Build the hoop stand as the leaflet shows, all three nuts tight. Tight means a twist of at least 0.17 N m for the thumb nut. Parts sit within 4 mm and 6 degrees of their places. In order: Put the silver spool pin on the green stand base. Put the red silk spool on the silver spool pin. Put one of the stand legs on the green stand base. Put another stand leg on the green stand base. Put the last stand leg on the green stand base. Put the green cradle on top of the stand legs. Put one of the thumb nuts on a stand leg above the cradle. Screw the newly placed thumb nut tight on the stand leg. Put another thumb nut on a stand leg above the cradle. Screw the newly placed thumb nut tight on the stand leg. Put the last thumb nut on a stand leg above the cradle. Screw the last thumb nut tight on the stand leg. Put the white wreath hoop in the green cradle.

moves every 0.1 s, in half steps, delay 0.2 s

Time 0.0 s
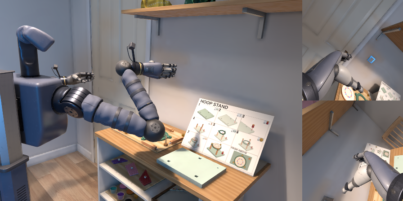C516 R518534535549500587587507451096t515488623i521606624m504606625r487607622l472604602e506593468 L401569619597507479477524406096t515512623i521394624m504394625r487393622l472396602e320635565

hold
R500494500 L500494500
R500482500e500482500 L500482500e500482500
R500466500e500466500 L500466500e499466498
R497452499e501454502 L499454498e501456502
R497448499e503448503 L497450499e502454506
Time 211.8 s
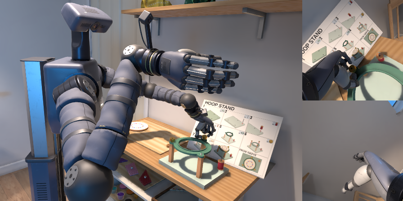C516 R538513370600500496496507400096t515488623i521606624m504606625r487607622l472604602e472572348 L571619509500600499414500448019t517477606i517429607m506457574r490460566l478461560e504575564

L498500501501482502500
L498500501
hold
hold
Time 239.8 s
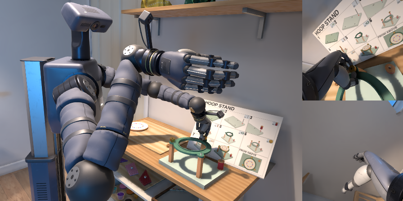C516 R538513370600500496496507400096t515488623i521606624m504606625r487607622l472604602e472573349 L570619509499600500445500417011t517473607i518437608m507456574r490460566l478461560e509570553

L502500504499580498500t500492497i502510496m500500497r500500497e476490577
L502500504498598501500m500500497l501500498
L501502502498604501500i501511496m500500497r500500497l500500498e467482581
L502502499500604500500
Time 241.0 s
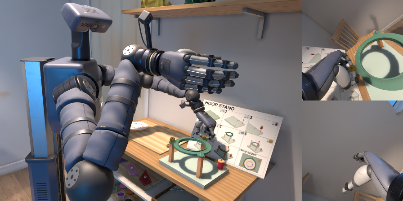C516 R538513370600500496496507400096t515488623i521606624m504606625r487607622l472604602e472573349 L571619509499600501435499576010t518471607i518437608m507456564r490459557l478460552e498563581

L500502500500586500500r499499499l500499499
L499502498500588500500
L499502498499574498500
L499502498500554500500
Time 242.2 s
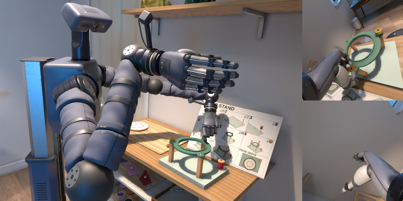C516 R538513370600500496496507400096t515488623i521606624m504606625r487607622l472604602e472573349 L571619508500600500519500598010t518471607i518436608m507455562r489457556l478458551e508567561

L500500504500428500500t500504500i500496500e466498573
L499498503500420500500t499506501i499494499m500500501r500500501l500500501
L501496502500416500500t499503500m500501506r500500503l501502503
L499496498498418501500m500500507r501503505l501502506
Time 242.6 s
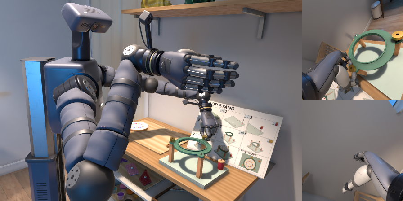C516 R538513370600500496496507400096t515488623i521606624m504606625r487607622l472604602e472573349 L571620509500600501476499597015t518475606i518433608m507455562r489457556l478458551e503567572

L497498499498422501500m500500506r500502506l501501503e480512524
L497500499500420500500m499500506r500501503l501502503e483546505
L500502500500414500500i500501500r500500502l501501503e488566486
L501500502500408500500r500500502l501501503e497562471
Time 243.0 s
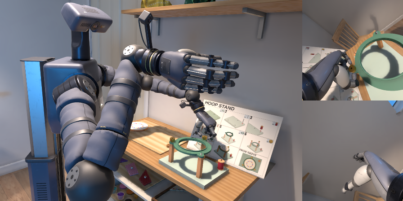C516 R538513370600500496496507400096t515488623i521606624m504606625r487607622l472604602e472573349 L571620509499600500420499560019t517477607i517429608m506456571r490460562l478460556e496569581

L501500502500400500500m500500502r500500502l500500502
L500500500502396499500r500500502l500500502
L500500500502410499500r500500502l500500501
L498500501503432501500r500500502
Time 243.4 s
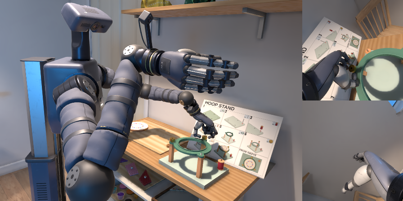C516 R538513370600500496496507400096t515488623i521606624m504606625r487607622l472604602e472573349 L571619509500600499400500491019t517477606i517430608m506456574r490460564l479461559e498579572

L499500503503462501500
hold
L498500501501498502500
L500500500
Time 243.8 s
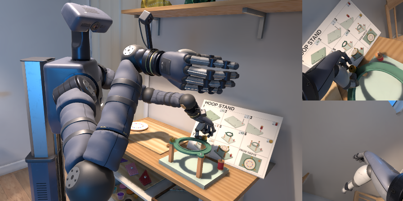C516 R538513370600500496496507400096t515488623i521606624m504606625r487607622l472604602e472573349 L571619509500600500408500460019t517477606i517430608m506456574r490460566l479461560e501581565

hold
hold
L499502498500496500500t501495500i501505500
L497502499500494500500
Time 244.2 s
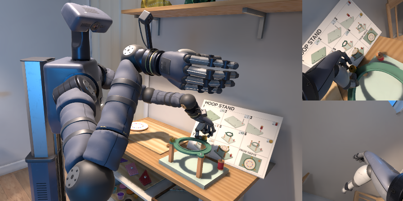C516 R538513370600500496496507400096t515488623i521606624m504606625r487607622l472604602e472573349 L571619509500600500408500460019t517477606i517430608m506456574r490460566l479461560e501581565

Li500505500
L500500500t500498500i500505500
Li500505500
L500500500500504500500t499502499i500501499
L500500500500524500500t500498498i501504498m500500498r500500498l500500499
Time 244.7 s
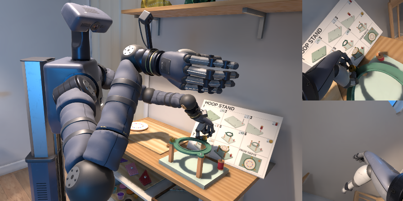C516 R538513370600500496496507400096t515488623i521606624m504606625r487607622l472604602e472573349 L571620509500600500409500458011t517472607i517435608m506456574r490460566l479461560e501581564

L500502500500548500500t500493497i501506496m500500497r500500497l501500497e485490541
L501502502500576500500t501492497i501507496m500500497
L501500502500594500500t501491497i502509496m500500497r500500497l501499497
L501500502499598498500m500500497r500500497l501499497e477478553
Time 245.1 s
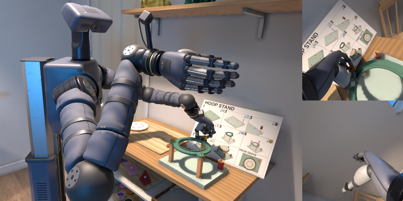C516 R538513370600500496496507400096t515488623i521606624m504606625r487607622l472604602e472573349 L571620508500600500403500475010t517472606i518437607m506456573r490460564l479461558e500580568

L503500501497592499500m500500497e487468540
L502502499498588501500i501510496m500500497r500500497l500500498
L502502499498584501500
L502502499497582499500m500500497r500499497l500500498
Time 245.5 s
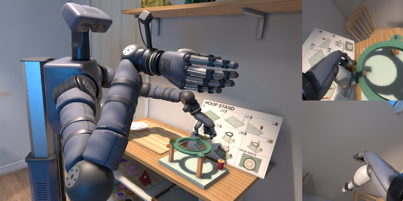C516 R538513370600500496496507400096t515488623i521606624m504606625r487607622l472604602e472573349 L571620509500600501414499551010t518471606i518436608m506456568r490460561l479460554e496574580

L502502499499584498500
L500502500500586500500m500500497l500499498
L499502498500580500500m500499498r500499499
L501500497500566500500
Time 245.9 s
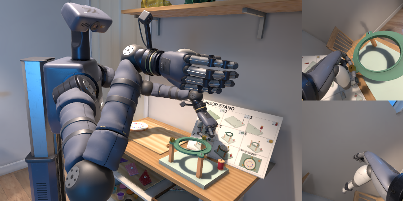C516 R538513370600500496496507400096t515488623i521606624m504606625r487607622l472604602e472573349 L571620509500600500454500589010t518471606i518436608m506456565r490459558l479460553e498573576

L499500498500544500500
L500500500500520500500m500500499r499499499l500499499
hold
hold
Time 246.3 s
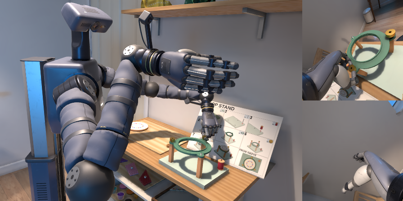C516 R538513370600500496496507400096t515488623i521606624m504606625r487607622l472604602e472573349 L571620508500600500500500600010t518471606i518436608m506455563r490459557l478459551e504572566

hold
L500500500500496500500t500496499i501505498
L500500500500488500500t501500500i500501500
L498500501500466500500t500502500i500499500
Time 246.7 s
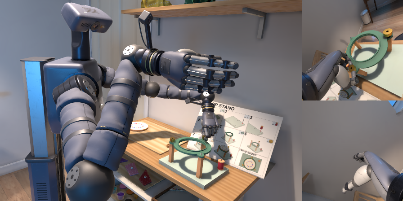C516 R538513370600500496496507400096t515488623i521606624m504606625r487607622l472604602e472573349 L571620508500600500502500600010t518471606i518436608m506455563r490458556l478458551e505572565

L499500503500444500500t500503500i500497500e472504553
L499500503499428498500t499504500i499496499
L501498502499418498500t499505500i499494500m500501503r500501502l500501501
L498498501500416500500t499503500m500501506r501503503l501502505
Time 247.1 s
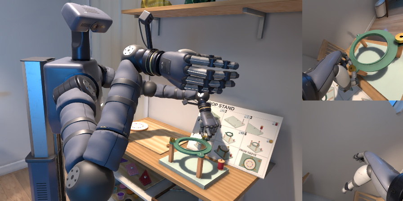C516 R538513370600500496496507400096t515488623i521606624m504606625r487607622l472604602e472573349 L571620509500600500471500596014t518473607i517434608m506455563r490458556l478458551e501573572

L497498499500418500500i500498500m500500507r500501506l500501504e484504520
L499498498498418501500m500500506r500501504l501502504
L500500500498414501500m500500505r500500503l501501504
L501502502500408500500m500500504r500500502l501501504
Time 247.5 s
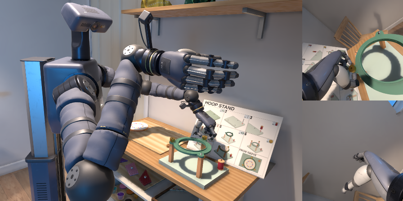C516 R538513370600500496496507400096t515488623i521606624m504606625r487607622l472604602e472573349 L571619509500600500416500554019t517477607i517429608m506456570r490460561l478460555e495574580

L500500500500400500500r500500502
L499500498500394500500r500500502e532514437
L500500500503398501500r500500502l500500501
L500500500503414501500r500500502
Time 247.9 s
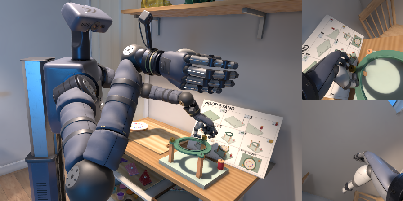C516 R538513370600500496496507400096t515488623i521606624m504606625r487607622l472604602e472573349 L571620509500600499400500494019t517477607i517429608m506456574r490460564l479461559e497577575

L497500499503440501500
L498500501503472501500
L499500503
hold
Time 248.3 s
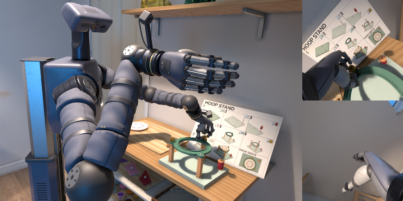C516 R538513370600500496496507400096t515488623i521606624m504606625r487607622l472604602e472573349 L571620508500600500418500443019t517477607i517429608m506456574r490460566l479461560e503579561

hold
hold
L500500500498500501500t500496500i500503500
Lt500495500i500505500
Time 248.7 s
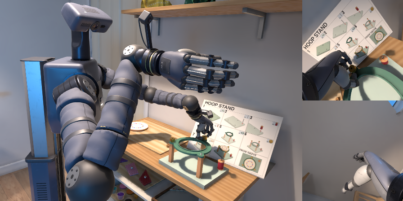C516 R538513370600500496496507400096t515488623i521606624m504606625r487607622l472604602e472573349 L571620509500600500419500442019t517477607i517429608m506456574r490460566l479461560e504579560

Li500505500
Li501505500
Lt500498500i501505500
Lt500503500i501505500
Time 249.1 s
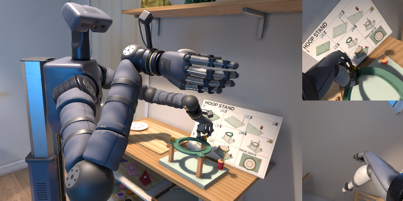C516 R538513370600500496496507400096t515488623i521606624m504606625r487607622l472604602e472573349 L571620509500600500419500442012t517473607i517435608m506456574r490460566l479461560e504579561

Lt500500499i500502499
Lt500496498i500504497m500500498r500499498l500499498
Lt500491497i501507496m500500497r500500497l501500497
Li501508496m500500497r500500497l501499497
Lt501491497i502510496m500500497r500500497l501499497
